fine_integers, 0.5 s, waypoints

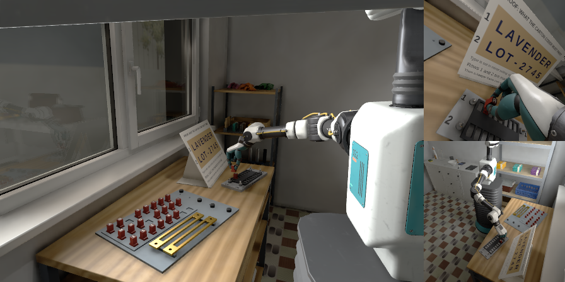R 393 -742 94, 1 -1 -100, 90 -44 1, 4, tips 15 32 125, 16 59 126, 6 43 70, -9 40 62, -22 39 56. Base. Camera 280 516 544, 17 -95 -25, -98 -18 2
39345,-74232,9441,26541,16635,44,431,1527,3216,12472,1589,5947,12639,618,4347,7030,-947,4031,6202,-2153,3934,5620,0,0,0

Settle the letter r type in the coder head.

39385,-74220,8458,26549,16642,69,33,1593,3751,12348,1689,5246,12439,612,4339,7010,-999,4086,6142,-2134,3934,5671,-1,-22,1
